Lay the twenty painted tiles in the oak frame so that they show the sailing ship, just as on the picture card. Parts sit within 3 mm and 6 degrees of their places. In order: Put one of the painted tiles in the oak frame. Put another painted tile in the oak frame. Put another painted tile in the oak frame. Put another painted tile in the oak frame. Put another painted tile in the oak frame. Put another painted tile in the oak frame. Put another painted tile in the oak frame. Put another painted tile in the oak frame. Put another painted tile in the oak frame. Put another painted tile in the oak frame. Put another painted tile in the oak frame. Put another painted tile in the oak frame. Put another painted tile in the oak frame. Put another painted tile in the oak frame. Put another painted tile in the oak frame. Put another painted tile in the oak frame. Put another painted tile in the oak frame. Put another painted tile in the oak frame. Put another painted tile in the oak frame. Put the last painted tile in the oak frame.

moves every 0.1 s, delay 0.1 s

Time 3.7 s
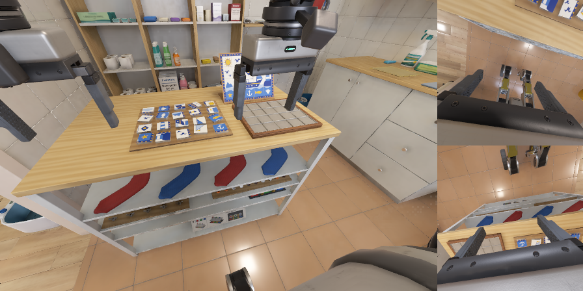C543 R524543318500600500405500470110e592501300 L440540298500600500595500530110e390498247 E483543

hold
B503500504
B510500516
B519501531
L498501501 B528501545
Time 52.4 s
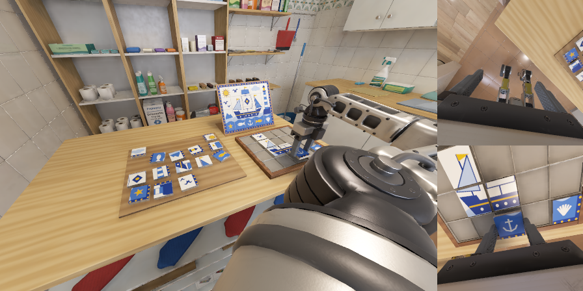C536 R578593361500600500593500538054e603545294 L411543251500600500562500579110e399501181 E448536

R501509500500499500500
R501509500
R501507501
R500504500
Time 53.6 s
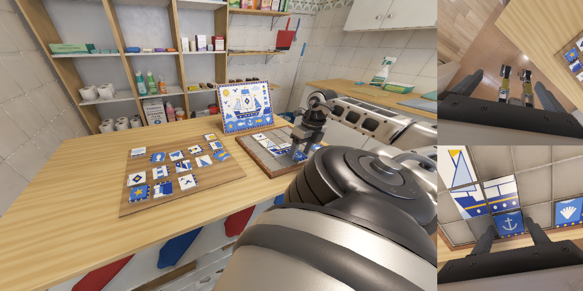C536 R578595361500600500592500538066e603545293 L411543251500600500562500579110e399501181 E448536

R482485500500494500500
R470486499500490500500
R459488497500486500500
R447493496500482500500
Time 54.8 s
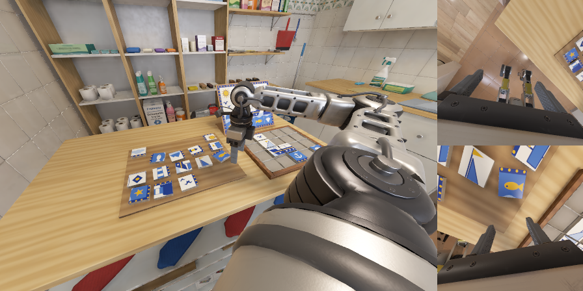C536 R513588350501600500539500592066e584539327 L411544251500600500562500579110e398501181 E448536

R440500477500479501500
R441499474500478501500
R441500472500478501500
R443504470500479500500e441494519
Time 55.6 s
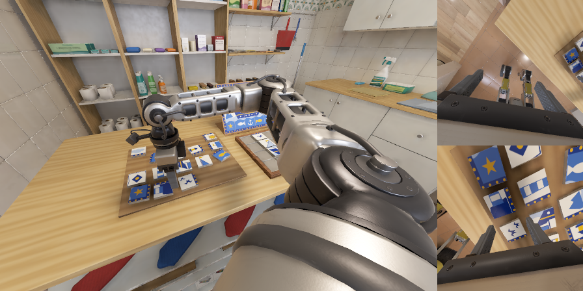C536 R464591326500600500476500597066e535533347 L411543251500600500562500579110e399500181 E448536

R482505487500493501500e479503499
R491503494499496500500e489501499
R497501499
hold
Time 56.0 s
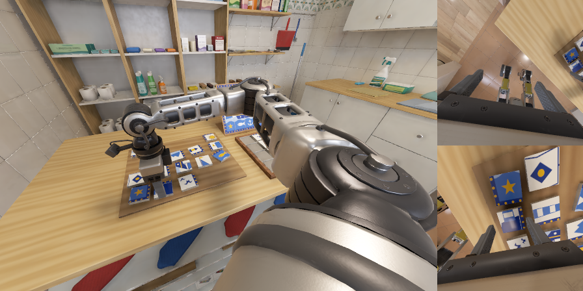C536 R457593322500600500467500594066e524534347 L411543251500600500562500579110e399501181 E448536

hold
hold
R500501501
R499504503
R500510503
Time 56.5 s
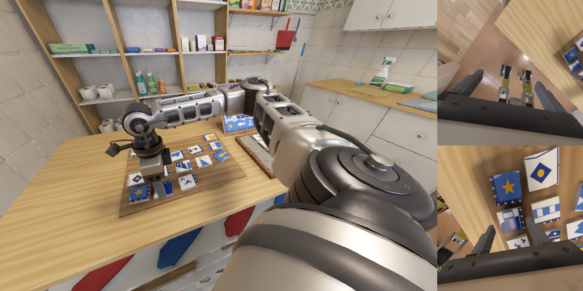C536 R457593322500600500467500594066e524534347 L411543251500600500562500579110e399501181 E448536

R500514501
R500511500
R500506500501500501479
R500503500
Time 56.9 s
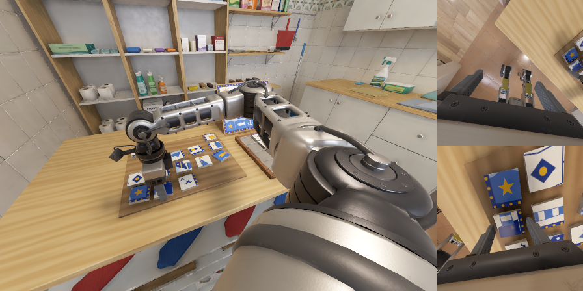C536 R456598323500600499467501594066e524536347 L411543251500600500562500579110e399501181 E448536

R500501500500500500500
hold
R500500500
R500496500
R501490500
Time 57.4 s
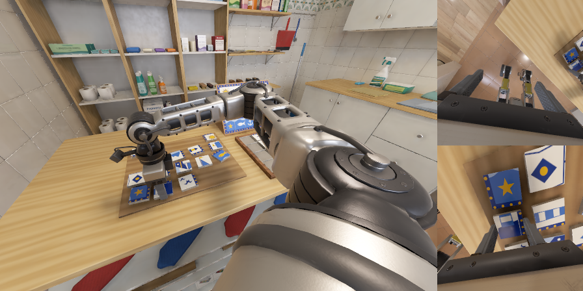C536 R456599323500600500467500594054e524537347 L411543251500600500562500579110e399501181 E448536

R507486504500502500500
R515484509500505500500
R526484516500509500500
R536485521500512500500
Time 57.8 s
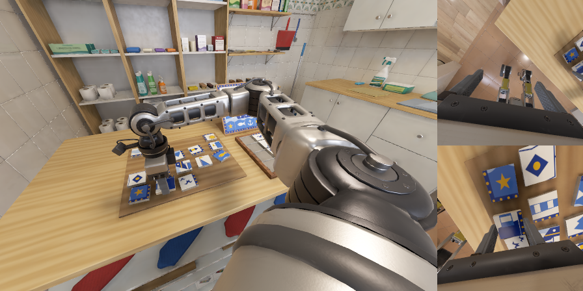C536 R460593325500600500471500596054e528535347 L411543251500600500562500579110e399501181 E448536

R547488526500514500500
R554493530500516499500
R556498531500518499500
R556500530500518500500
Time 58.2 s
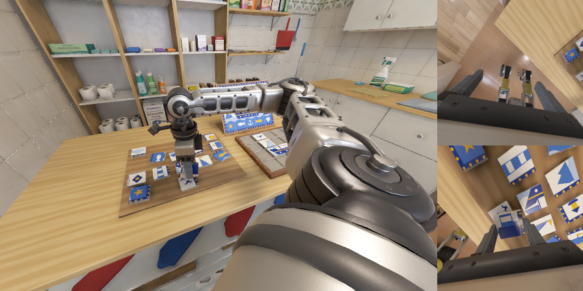C536 R480588336499600500492500600054e551535345 L411543251500600500562500579110e399501181 E448536

R557500529500518499500
R558500528500518499500
R558500528500518500500
R558500528500517500500e537509468 Le500501500
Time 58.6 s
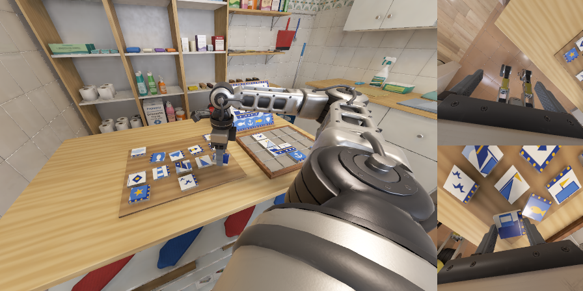C536 R505588349500600500520500598054e575537333 L411543251500600500562500579110e399501181 E448536

R558500527500517499500e529510471
R558500526500518499500
R559500525500518499500
R559500525500518500500
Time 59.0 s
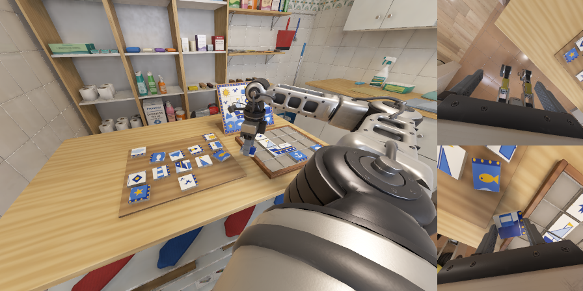C536 R531588361500600500545501589054e590541320 L411543251500600500562500579110e399501181 E448536

R560500524501518500500e513505480
R560500523501517499500e509506485
R560500523500517499500e505501492
R560500523500518499500e503498495
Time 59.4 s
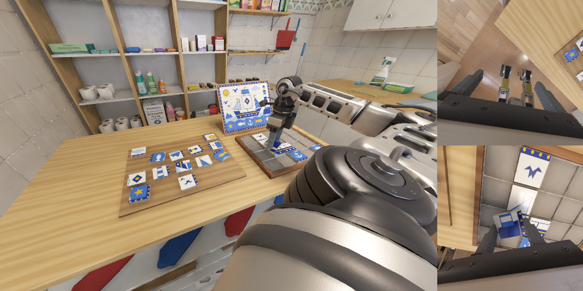C536 R558588371499600500568501573054e596543311 L411543251500600500562500579110e398501181 E448536

R560501522501518499500e501499498
R559502521501517500500e498498504
R552506518500515500500e495499509
R543509515500513499500e494499509
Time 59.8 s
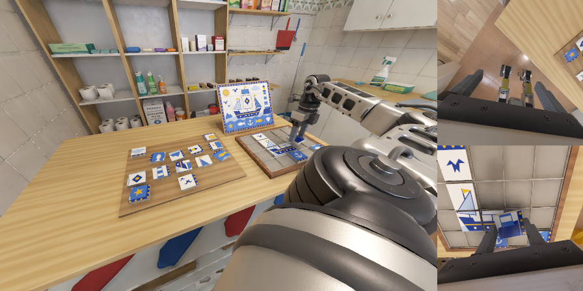C536 R585589381499600500585501552054e596542310 L411543251500600500562500579110e399501181 E448536

R531508512501509499500e495498508
R521505508501506499500e495501508
R509502505e497500504
hold
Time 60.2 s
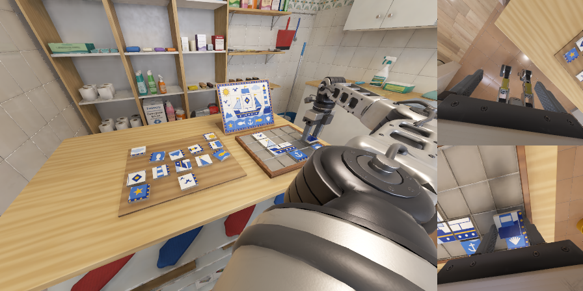C536 R600592386499600500592501538054e594542314 L411543251500600500562500579110e399501181 E448536

hold
hold
R500500500
hold
hold
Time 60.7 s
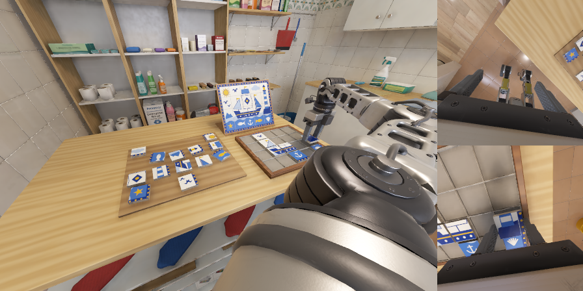C536 R601592386500600500592500538054e594541314 L411543251500600500562500579110e399501181 E448536

R500504500500501500500
R500509501
R500509501
R499506500
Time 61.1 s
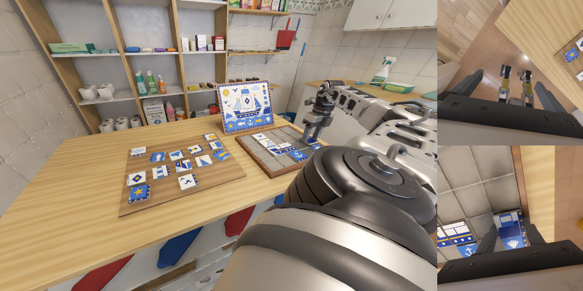C536 R601594386500600500593500537054e594541314 L411543251500600500562500579110e399501181 E448536

R500504499
R500503500500500500512
hold
hold
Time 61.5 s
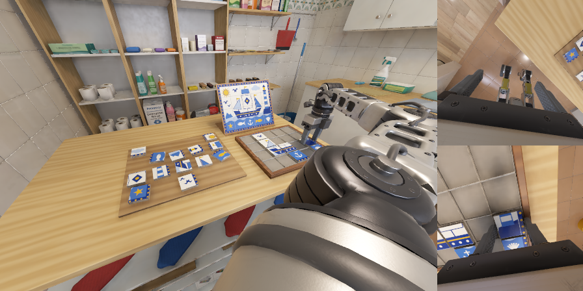C536 R600596386500600500593500537066e594542314 L411543251500600500562500579110e399501181 E448536

hold
R500499500
R500495500
R499490500500499500500
R493486498500495500500
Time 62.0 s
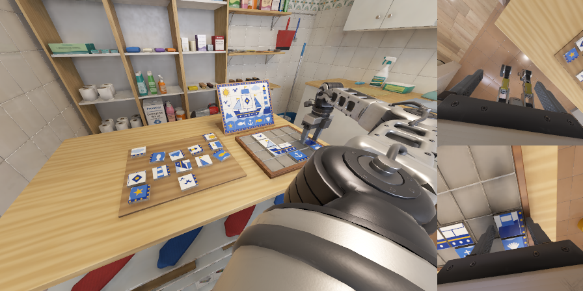C536 R601595386500600500593500537066e594541314 L411543251500600500562500579110e399501181 E448536

R484485495500489500500
R472487491500481500500e505501492
R461489489500474500500e504504494
R450494487500467500500
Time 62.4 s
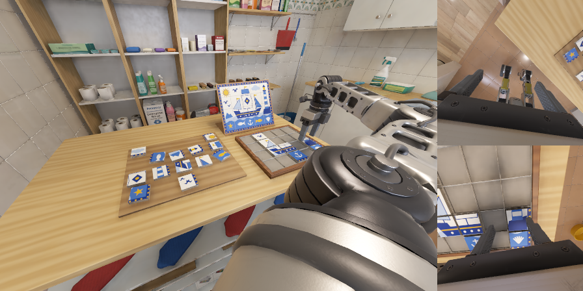C536 R593589384500600500585500553066e595541312 L411543251500600500562500579110e399501181 E448536

R443498484500462500500
R440500483499460500500
R439500483499460500500e495501508
R439501483499460501500e493503511
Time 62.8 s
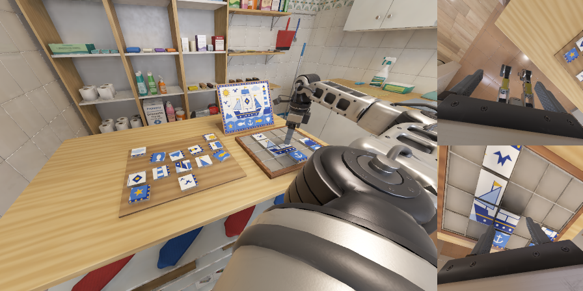C536 R569588378501600501544499590066e596541311 L411543251500600500562500579110e399501181 E448536

R440500483499459501500
R439500483500459501500
R439500483500460500500
R440500484499460500500
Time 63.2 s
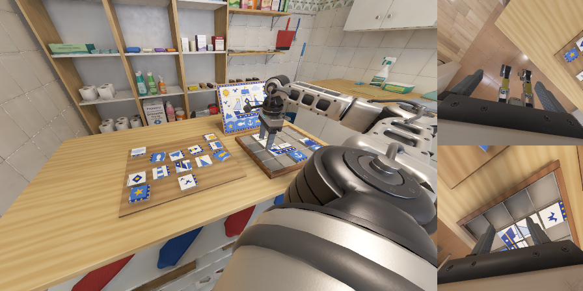C536 R542588370500600501483500599066e592541318 L411543251500600500562500579110e399501181 E448536

R440500484499460501500
R440500483500460501500
R440500483500460500500
R440500484500460500500
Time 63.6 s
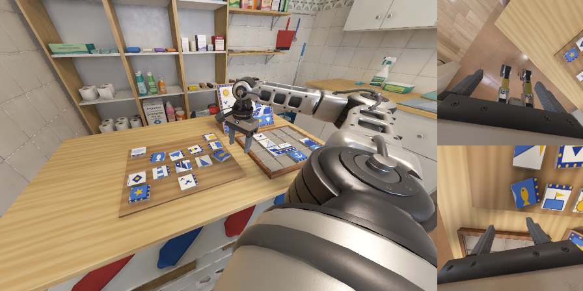C536 R516588362500600500428500570066e580538330 L411543251500600500562500579110e399501181 E448536

R440501484500460501500
R441504483499461501500e452494523 Le500500499
R442507484500461500500e448494520
R448509486500465501500e454496514
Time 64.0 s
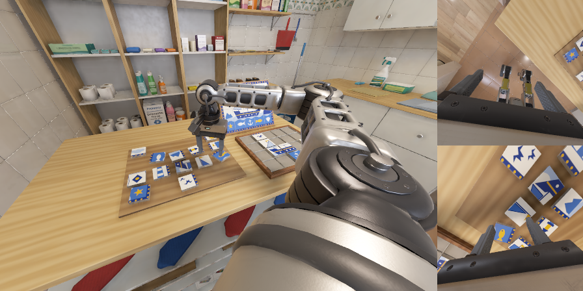C536 R489589355500600500401500515066e560536342 L411543251500600500562500579110e399501181 E448536

R457510488500471501500
R469508491500479501500
R479505494500486500500
R490503498500493500500
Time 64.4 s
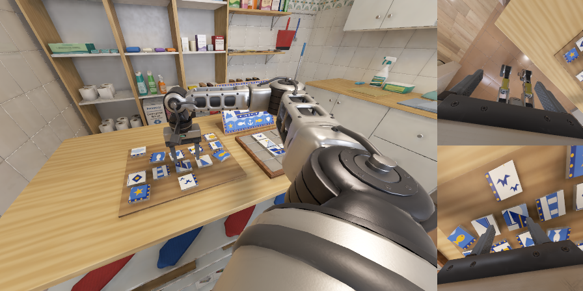C536 R469592349500600500405500470066e542535347 L411543251500600500562500579110e399501181 E448536

R497501500
R500500500
hold
hold
hold
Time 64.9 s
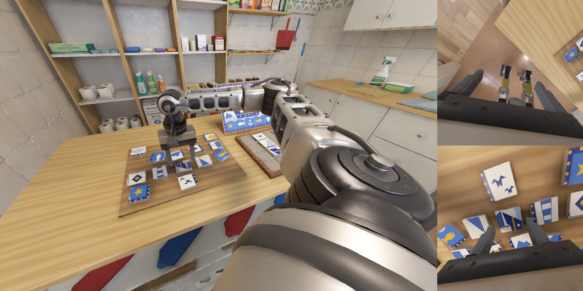C536 R467593349500600500407500464066e539535347 L411543251500600500562500579110e399501181 E448536

hold
R501501499
R501503497
R501509498
R500514499
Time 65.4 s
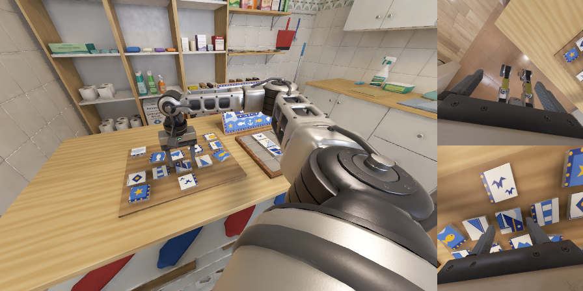C536 R467594348500600500407500465066e539535347 L411543251500600500562500579110e399501181 E448536

R500512500
R500506500500500500479
R500503500
hold
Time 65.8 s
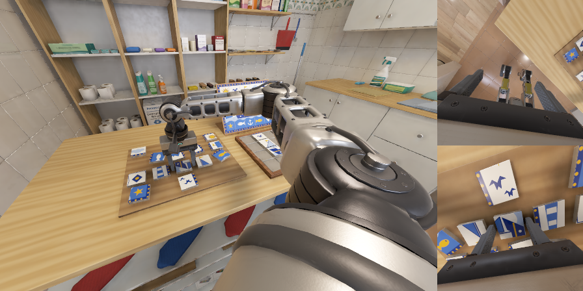C536 R467598348500600500406500465054e539537347 L411543251500600500562500579110e399501181 E448536

R500501500
R500500500
R500496500
R501490500500501500500
R505485501500506500500
R511484503500512500500
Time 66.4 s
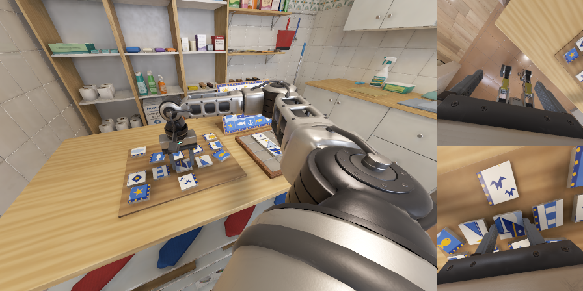C536 R467596348500600500406500465054e539536347 L411543251500600500562500579110e399501181 E448536

R519484506500521500500
R527485508500530500500
R534488509500539500500
R539493510500544500500
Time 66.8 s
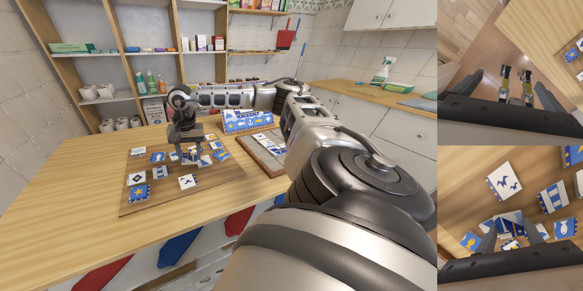C536 R475589350500600500400500496054e548535346 L411543251500600500562500579110e399501181 E448536

R541497511500546500500
R542499511500547499500
R542500511500547499500
R541501511500547500500
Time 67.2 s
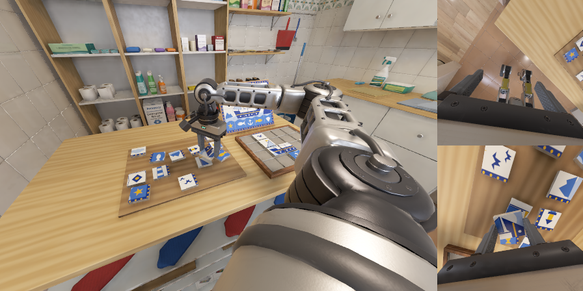C536 R493587355500600500421500561054e564536340 L411543251500600500562500579110e399501181 E448536

R541501511500546500500
R541500512500546500500
R541500512500547500500
R541500511500547500500e523505479 Le500499500
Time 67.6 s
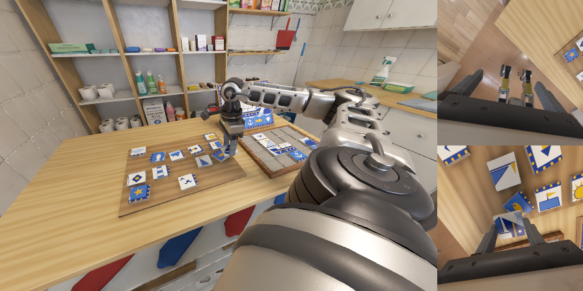C536 R512587360500600500481500598054e578538332 L411543251500600500562500579110e399501181 E448536

R541499511500547500500e521505480
R541500511500546500500e518505480
R541500511499546499500e517504481
R541500511500547500500e514504482
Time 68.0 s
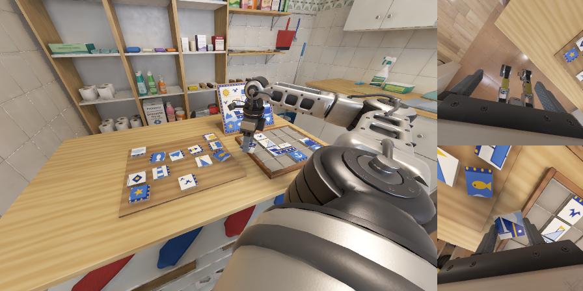C536 R530588365499600500551500586054e588540322 L411543251500600500562500579110e399501181 E448536

R541500511500547500500e512504484
R541500511500546499500e511504484
R541500511500546499500
R541500511500546500500
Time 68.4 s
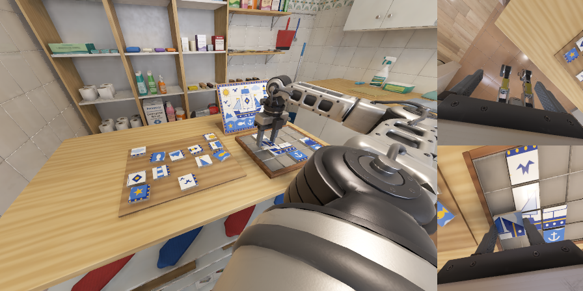C536 R549588370500600500595500531054e594542314 L411543251500600500562500579110e399501181 E448536

R541500511500547500500
R541500511500547499500e504503493
R541503512500546499500e503504494
R540507511500545500500e502502496
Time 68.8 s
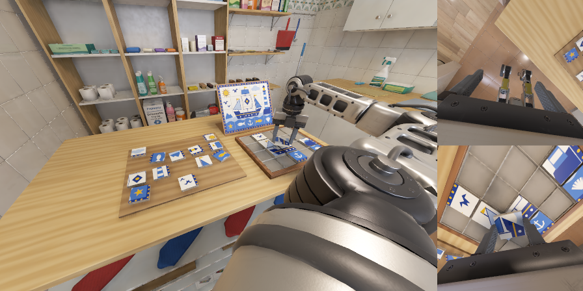C536 R567588375500600500592500460054e597542310 L411543251500600500562500579110e399501181 E448536

R536508509500540500500e501502498
R530507508500534499500
R521505506500525499500
R513503504500516500500
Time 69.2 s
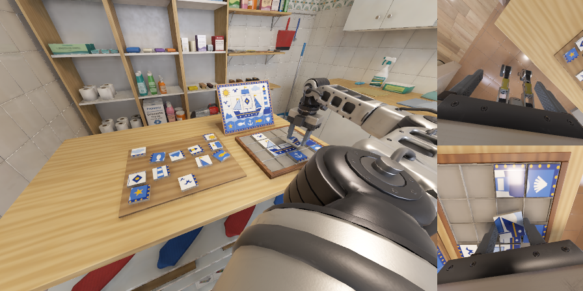C536 R583591379500600500552500414054e597543309 L411543251500600500562500579110e399501181 E448536

R507502502500508500500
hold
hold
hold
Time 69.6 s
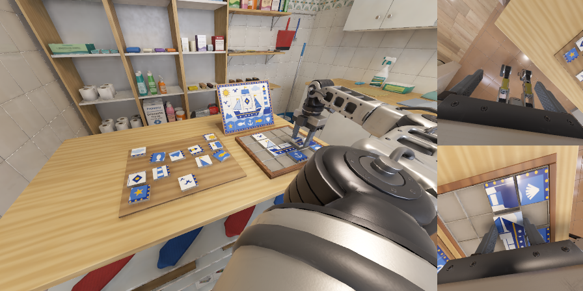C536 R587592380500600500538500407054e597543309 L411543251500600500562500579110e399501181 E448536

hold
R499504501
R499509501
R500509501
R500507500501500500500
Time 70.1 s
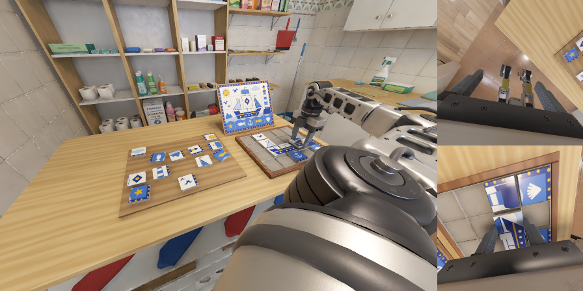C536 R587594381500600500538500408054e597543310 L411543251500600500562500579110e399501181 E448536

R500505500
R500503500500500500512
hold
hold
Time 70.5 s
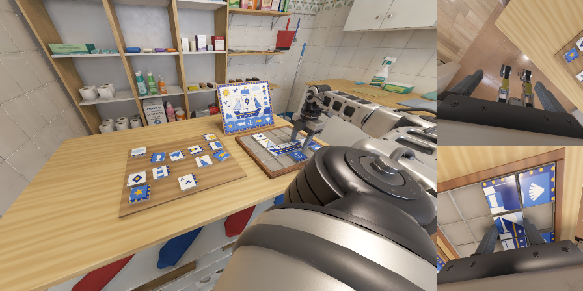C536 R587597381500600500538500407054e597543309 L411543251500600500562500579110e399501181 E448536

hold
R500499500
R500495500
R499490500
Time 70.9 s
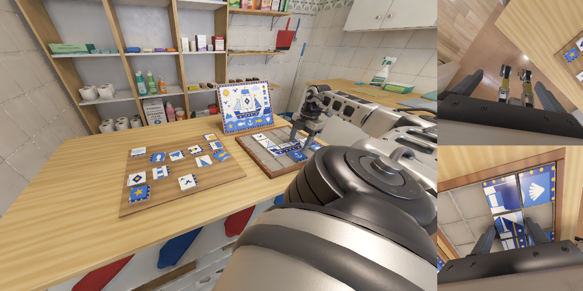C536 R587596381500600500538500407066e597543309 L411543251500600500562500579110e399501181 E448536

R492486499500499499500
R483485499e499500501
R471486498501499498500e497503505
R459488497501499497500
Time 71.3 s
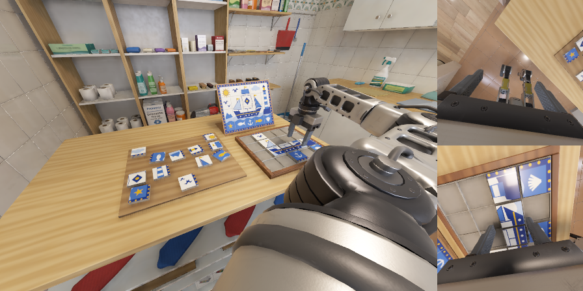C536 R581590380501600500539500408066e597542310 L411543251500600500562500579110e399501181 E448536

R448493496501498497500
R441498496502498497500
R438500496502498496500
R438501495501498496500
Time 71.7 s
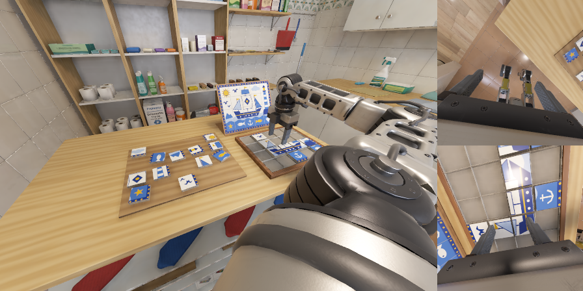C536 R557588379506600504541501409066e593541315 L411543251500600500562500579110e399501181 E448536

R438500495501498497500
R438500495502498497500
R437500496502497496500
R437500496502497496500
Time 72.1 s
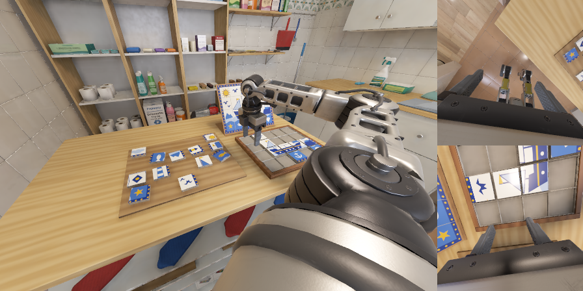C536 R530588376513599507545500410066e582538328 L411543251500600500562500579110e399501181 E448536

R438499496502498497500
R438500495502498497500
R438504495502498497500e445494522
R439508496502498497500
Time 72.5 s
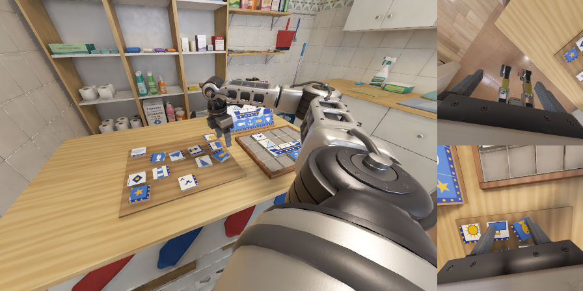C536 R502588374518598510548500412066e562537341 L411543251500600500562500579110e399501181 E448536

R446509497502498497500
R455511496501498497500
R467508498
R479506499501499499500
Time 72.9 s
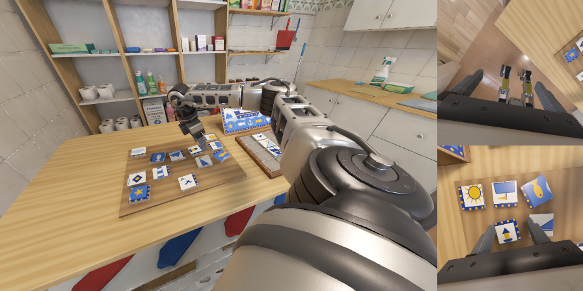C536 R479592373523597512550499413066e538536347 L411543251500600500562500579110e399501181 E448536

R490503499
hold
hold
hold
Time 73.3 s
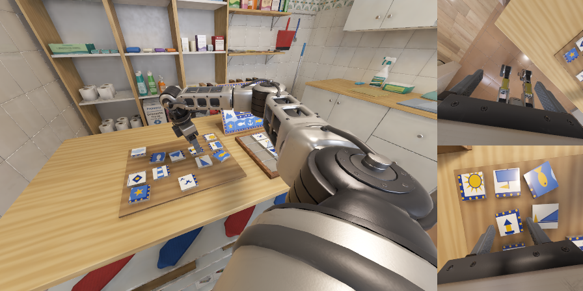C536 R475593372523596513551500414066e532536347 L411543251500600500562500579110e399501181 E448536

hold
R499501502
R499503503
R499509502500499500500
R500514501
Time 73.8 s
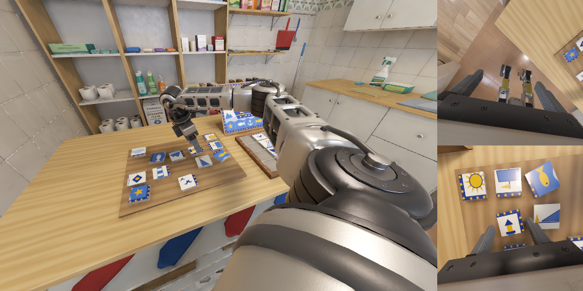C536 R475594373523596513551500414066e532536347 L411543251500600500562500579110e399501181 E448536

R500512500
R500506500500500500479
R500502500
hold
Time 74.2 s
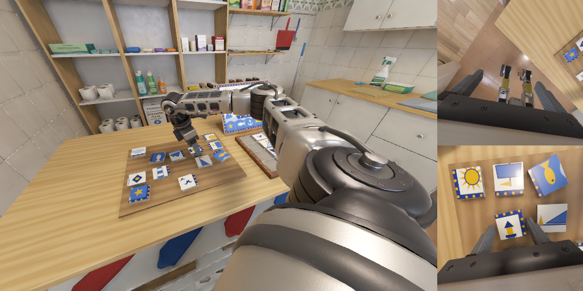C536 R475598373523596514551500414066e532538347 L411543251500600500562500579110e399501181 E448536

hold
hold
R500495500
R501490500
R507486502500498501500
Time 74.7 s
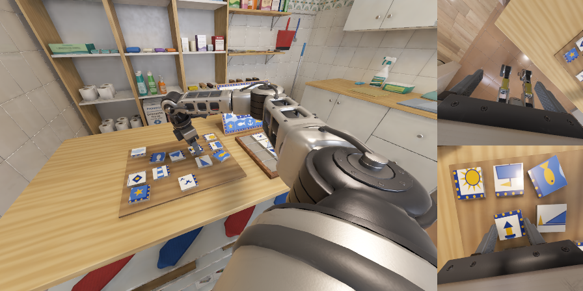C536 R475597373523596514551500414054e532538347 L411543251500600500562500579110e399501181 E448536

R516484505500495500500
R528483510500490500500
R537485514500486500500
R547489518500483500500
